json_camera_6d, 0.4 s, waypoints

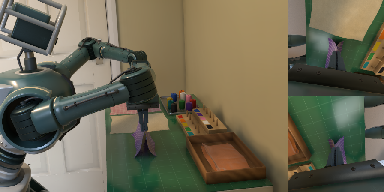R 0 110 1453, 6 96 26, -100 8 -6, 2. L -14 58 1659, 5 97 25, 100 -7 6, 2. Base. Camera 582, -6 -97 -25
{"right": {"position": [0.000, 0.110, 1.453], "rotation": [0.076, 0.252, -0.965, -0.995, 0.077, -0.058], "gripper": 0.002}, "left": {"position": [-0.014, 0.058, 1.659], "rotation": [-0.079, -0.248, 0.966, 0.995, -0.072, 0.063], "gripper": 0.002}, "base": [0.000, 0.000, 0.000]}

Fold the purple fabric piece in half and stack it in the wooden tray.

{"right": {"position": [0.007, 0.068, 1.426], "rotation": [0.075, 0.251, -0.965, -0.993, 0.105, -0.050], "gripper": 0.000}, "left": {"position": [-0.008, 0.016, 1.633], "rotation": [-0.078, -0.248, 0.966, 0.994, -0.098, 0.055], "gripper": 0.000}, "base": [0.000, 0.000, 0.000]}
